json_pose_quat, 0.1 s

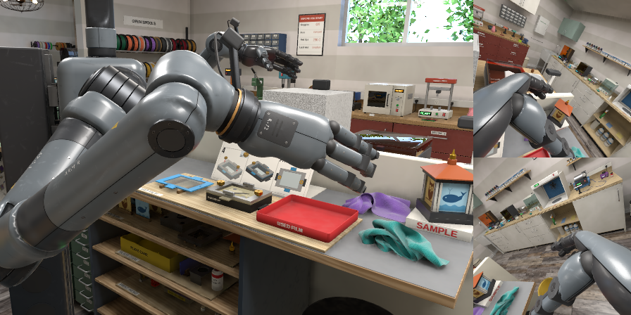R 318 -512 355, 73 51 -46, 53 -84 -9, 96, tips 17 -13 122, 29 106 124, 6 107 125, -18 107 121. L 567 119 456, 31 -84 -44, -95 -32 -5, 96, tips 17 13 122, 29 -106 123, 6 -107 125, -18 -107 121. Base. Camera 18 -962 473, 34 91 -24, 94 -35 2
{"right": {"position": [0.318, -0.512, 0.355], "rotation": [0.181, -0.828, -0.212, -0.486], "gripper": 0.096, "thumb": [0.017, -0.013, 0.122], "index": [0.029, 0.106, 0.124], "middle": [0.006, 0.107, 0.125], "ring": [-0.018, 0.107, 0.121]}, "left": {"position": [0.567, 0.119, 0.456], "rotation": [0.292, 0.682, -0.503, 0.444], "gripper": 0.096, "thumb": [0.017, 0.013, 0.122], "index": [0.029, -0.106, 0.123], "middle": [0.006, -0.107, 0.125], "ring": [-0.018, -0.107, 0.121]}, "base": [0.000, 0.000, 0.000]}

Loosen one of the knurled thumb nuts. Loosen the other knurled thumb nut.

{"right": {"position": [0.317, -0.512, 0.355]}, "base": [0.000, 0.000, 0.121]}
